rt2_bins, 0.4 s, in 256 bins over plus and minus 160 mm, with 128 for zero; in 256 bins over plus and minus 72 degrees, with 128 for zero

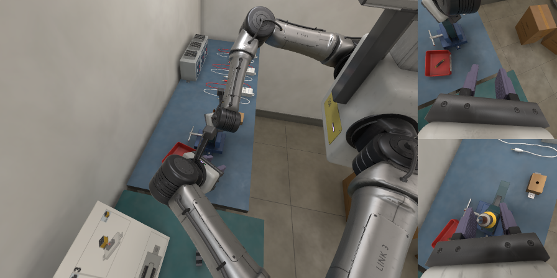R 488 5 167, 41 -62 -67, -83 -55 0, 46. L 411 295 279, -31 -68 -67, -91 41 0, 36. Base. Camera 361 558 735, 16 -61 -78, -96 -29 3

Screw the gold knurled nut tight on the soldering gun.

0 129 130 129 128 128 211 129 128 128 128 128 128 128 159 128 128 128
